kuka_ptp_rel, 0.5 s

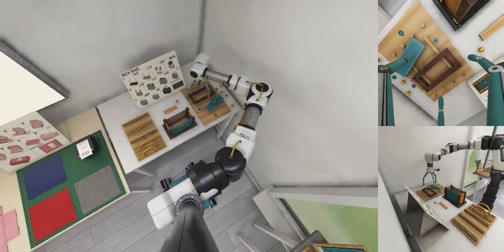R joints 74 63 -84 94 82 -82 12, 572 -434 114, -1 0 -100, 94 33 0, 156, tips 0 -84 199, 73 43 200, -73 42 199. Torso joints 439. Base. Camera 30 -39 1132, 31 -18 -93, -50 -87 0

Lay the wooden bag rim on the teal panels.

PTP_REL {A1 -0.76, A2 -4.64, A3 -1.85, A4 -12.45, A5 0.77, A6 3.40, A7 7.67}
GRIP(156.5)
SET_torso({t1 -1.4})
